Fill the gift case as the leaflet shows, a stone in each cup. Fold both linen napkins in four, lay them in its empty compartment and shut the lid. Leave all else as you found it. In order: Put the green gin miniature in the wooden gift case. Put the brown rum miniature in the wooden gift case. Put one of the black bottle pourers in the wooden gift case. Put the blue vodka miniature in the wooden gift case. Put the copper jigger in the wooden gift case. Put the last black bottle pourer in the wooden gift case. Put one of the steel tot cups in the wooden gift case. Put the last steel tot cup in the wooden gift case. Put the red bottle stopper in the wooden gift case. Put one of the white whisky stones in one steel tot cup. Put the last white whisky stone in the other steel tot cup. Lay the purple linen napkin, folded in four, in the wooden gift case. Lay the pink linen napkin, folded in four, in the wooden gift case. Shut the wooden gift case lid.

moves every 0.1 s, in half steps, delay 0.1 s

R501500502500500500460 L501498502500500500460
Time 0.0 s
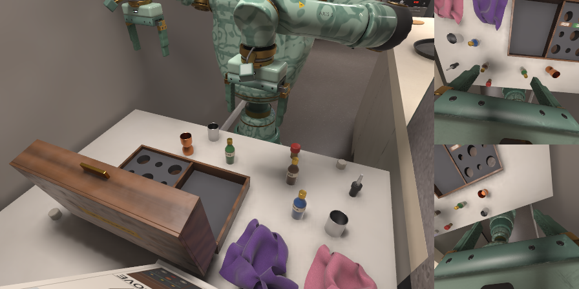C540 R445567439501600500416501554110e415518505 L517583369500600500416500554110e585541388

R509504497500500500460 L505502502500504500460
R523512487500498500465 L514508503500512500468
R541520477 L524512506500520500500
R552528468500496500500 L531516508500528500500
R560534466 L535522509500532500500
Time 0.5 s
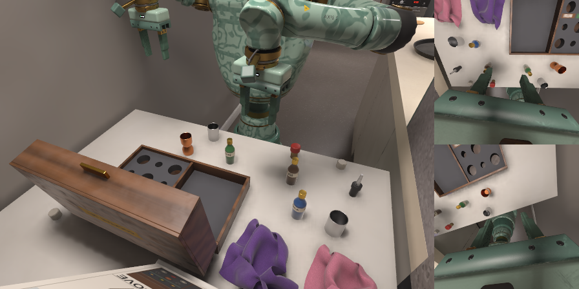C540 R451570436501600500415501553060e416519500 L520585370500600500422500563060e587543388

R562536465498496501500 L535522509500532500500
R562536465498496501500 L536520511500532500500
R562534465500496500500 L536520511500532500500
R559534464500496500500 L534520511500532500500
R559534464498496501500 L534520511500532500500
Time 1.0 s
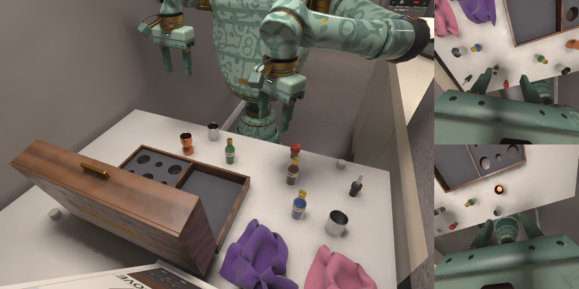C540 R467580425500600501413500550060e424523485 L530591372500600500445500584060e597549389

R560534466 L536520511500530500500
R562534465498496501500 L536522511500532500500
R562536465 L536522511500532500500
R559534464497496499500 L535520509500532500500
R559534464497496499500 L533520509500532500500
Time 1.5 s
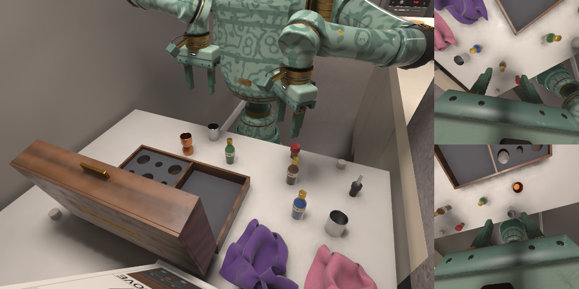C540 R484590415500600501412500547060e436529471 L540596375500600499473500596060e607554392

R559534464500496500500e556532461 L534520511500530500500
R556532467500496500500 L533520509500528500500
R549526472 L529516509500526500500e522516513
R539520478497498499500 L520512508499520498500
R526514484498498501500 L515508505499514498500
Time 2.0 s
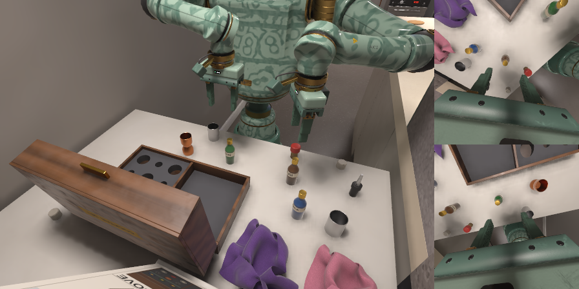C540 R499598406500600501411500545060e451536461 L548602377499600500500500600060e616558396

R514508491498498501500 L510504503500508500500
hold
hold
L499500503
R501500502
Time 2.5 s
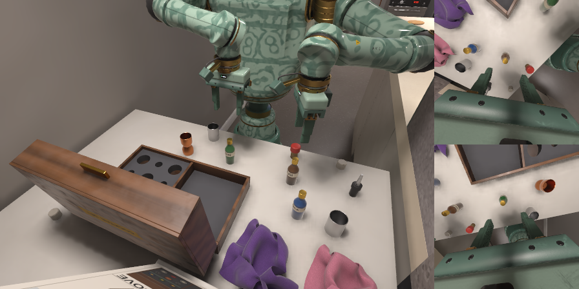C540 R501600404500600500410500544060e455537459 L550603377500600500505501600060e618559397

hold
R500502500 L500502500
R501518497 L500514500502492499500
R502536495 L499528498502484499500
R503554490 L499544496500478500500
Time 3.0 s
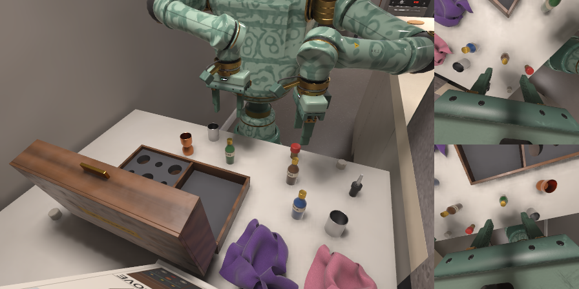C540 R502603404500600500410500544060e456538459 L549605377500600500501500600060e618559397

R504566488500500500490 L499556496500472500490
R505572490 L501560496500470500500
R504572492 L501564497500472500500
R502572495 L500570500500472500500
R501570497497500499500 L498572501500470500500
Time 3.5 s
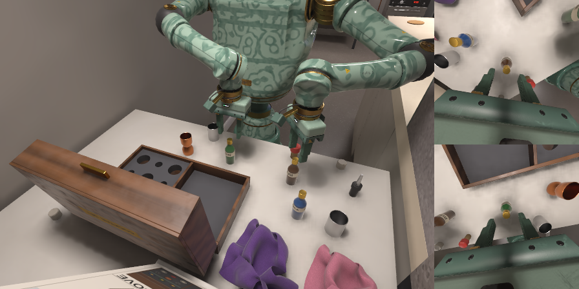C540 R503622401500600501410499544050e460549457 L550621376501600501475499597050e617566398

R500562500 L498564501498474501500
R500552500 L501554502498480501500
R501538502 L501540502500484500500
R501526502 L501528502501488502500
R500512500 L500514500
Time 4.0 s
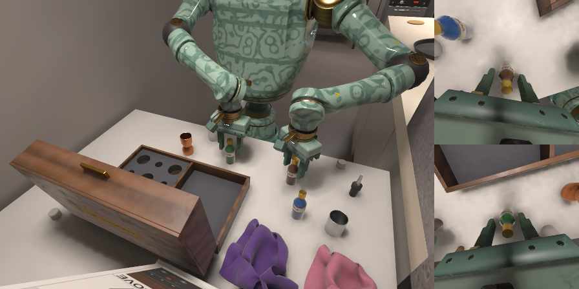C540 R503637401500600500410500544050e463559458 L549636376501600501456499590050e616573400

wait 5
L501498502
hold
hold
R501500502500500500495 L498498501500500500495
hold
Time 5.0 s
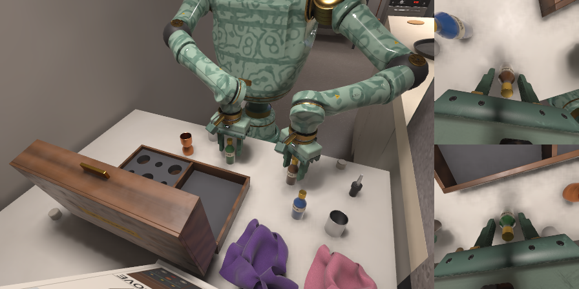C540 R503638401500600500410500544050e464560458 L549638376500600501455499589050e616573401

R500500500500500500495 L501498502500500500495
hold
R501498502500500500495 L501500502500500500495
hold
R498498501500500500495 L500500500500500500495
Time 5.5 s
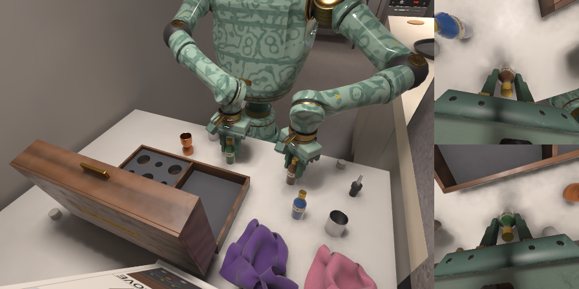C540 R503638401500600500410500544035e464560458 L549637376500600501455499589036e616573401

R500500500 L500498500
R500500500500500500495 L500498500500500500495
hold
hold
hold
R501480502 L499484503499498498500
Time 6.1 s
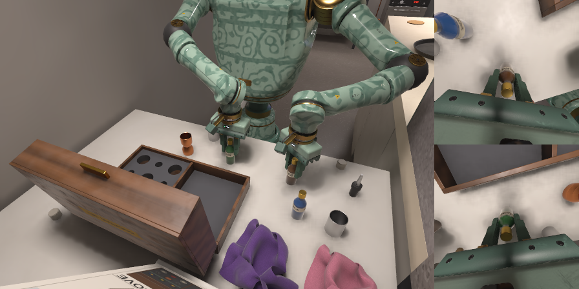C540 R503638401500600500410500544031e464560458 L549637376500600501455499589031e616573401

R499460503e487482498 L499466503497496499500
R496438501e484468497 L498450501498494501500
R494426502e480458499 L498438501500492500500
R484428502 L494436500500490500500
R467442503500502500500 L488442502500490500500
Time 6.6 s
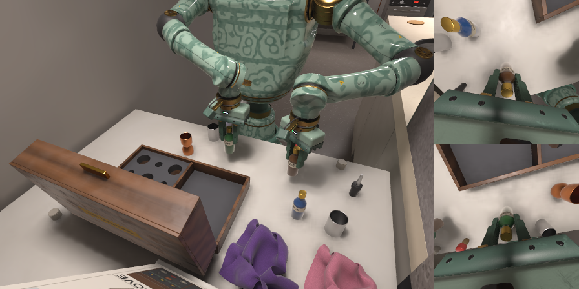C540 R502623401500600499410500544031e460553458 L549626376500600500450500587031e617569399

R448460502502504499500 L475452501499490498500
R430474502502506499500 L462462501499488498500
R422484503500506500500 L450474503500486500500
R420486501500506500500 L442480504500486500500
R420486501500506500500 L437482503500486500500
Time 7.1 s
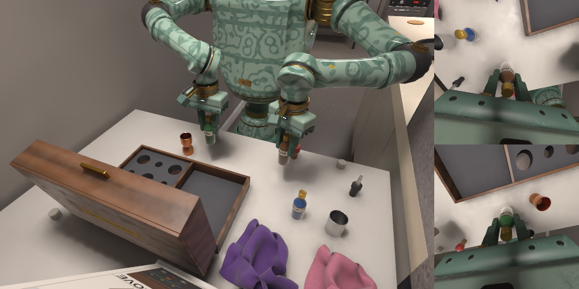C540 R485615402501600500412501548031e449546462 L539616377501600500440501580031e610565395

R420486501501506502500 L437484503500486500500
R420486503501506502500 L437484503501486502500
R422484503500506500500 L437484503499488503500
R430486502500506500500 L446486503498488501500e447500494
R441488502 L455488504500490500500
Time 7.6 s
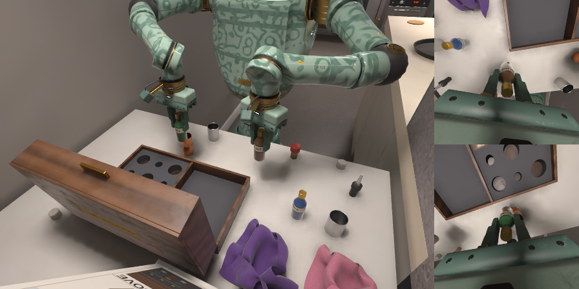C540 R463612402500600500415500552031e438543468 L522612377500600500431500572031e594563391

R456492501500504500500 L465492504500492500500
R470494500 L477492502498494501500
R484496502 L487494500
hold
hold
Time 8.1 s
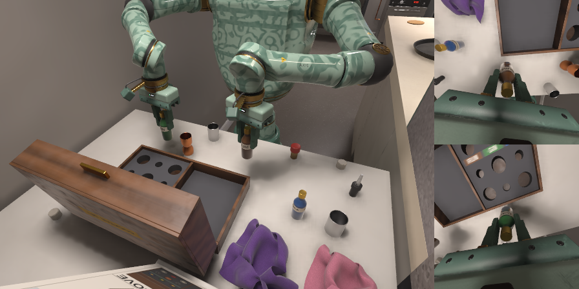C540 R454610402501600500416500554031e435542471 L515610377501600499427501568031e585563390

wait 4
R503496501
hold
R501498502
hold
hold
B503500500
